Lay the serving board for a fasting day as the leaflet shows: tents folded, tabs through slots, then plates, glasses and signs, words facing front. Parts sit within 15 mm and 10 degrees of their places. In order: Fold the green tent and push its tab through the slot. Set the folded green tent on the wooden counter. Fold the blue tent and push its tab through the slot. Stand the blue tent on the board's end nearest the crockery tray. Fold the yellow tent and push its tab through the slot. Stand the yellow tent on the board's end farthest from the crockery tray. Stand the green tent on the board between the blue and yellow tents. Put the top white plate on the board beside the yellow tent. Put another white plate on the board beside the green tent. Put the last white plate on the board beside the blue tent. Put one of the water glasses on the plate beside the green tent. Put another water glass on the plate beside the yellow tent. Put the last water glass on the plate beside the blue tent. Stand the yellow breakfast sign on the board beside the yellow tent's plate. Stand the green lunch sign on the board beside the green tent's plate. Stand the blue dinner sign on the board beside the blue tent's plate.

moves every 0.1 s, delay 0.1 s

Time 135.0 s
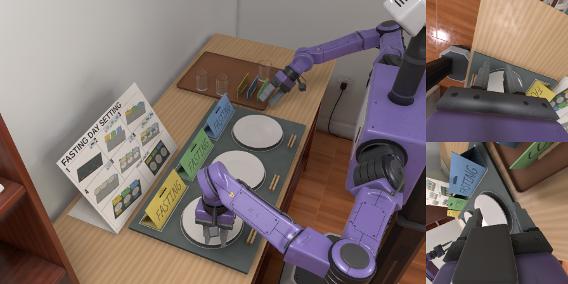C543 R552752579438575477559563550073e667691604 L502733403501599489403503525032e567684356

R436483552536513485500
R438482551536513485500
R442482547534512486500
R448483541531511488500
R460486531524508491500
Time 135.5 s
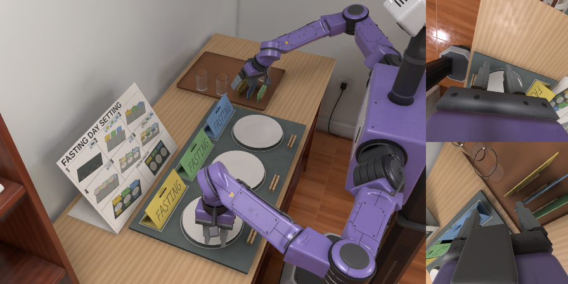C543 R528747600457587525578522559082e631677604 L502733403500599489403503525032e567684356

R473489521517506494500
R485493512
R492496507505502498500
hold
hold
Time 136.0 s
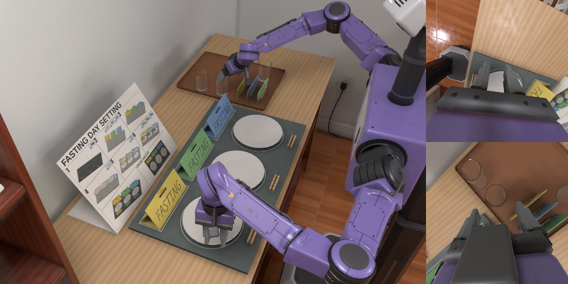C543 R517743609468582547583501555082e613672597 L502733403501599489403503525032e567684356

R499500500501500500500
hold
hold
hold
R499503502
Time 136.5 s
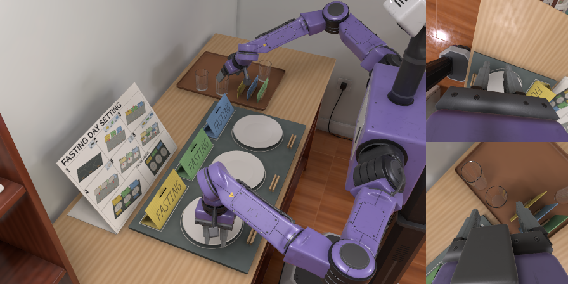C543 R517743609469582548584500555082e612671596 L502733403501599489403503525032e567684356

R497508505
R493518510
R490526515
R487533519
R486536520
